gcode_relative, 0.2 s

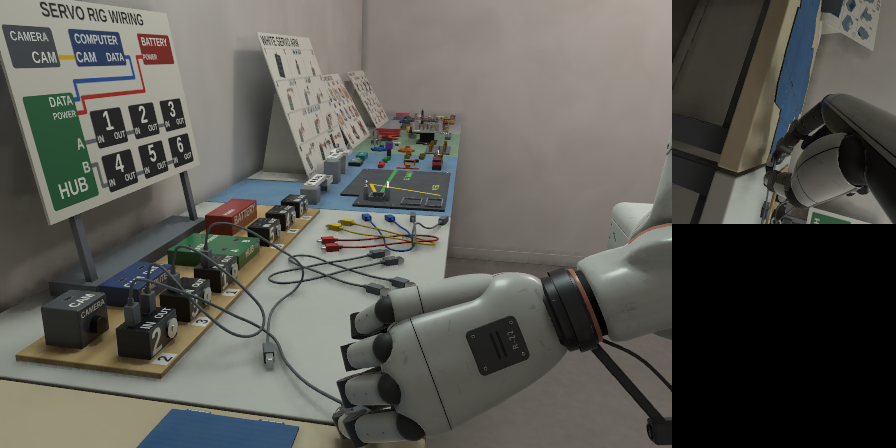R 477 323 38, 68 -51 -53, 60 80 0, 0, tips 29 52 177, 32 84 178, 8 53 98, -14 52 85, -30 52 80. Base. Camera 396 795 344, 21 -94 -28, -98 -22 1

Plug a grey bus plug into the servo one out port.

G91 G1 X0.7 Y-6.2 Z10.1 A-1.1 B-0.8 C4.7 S0.0
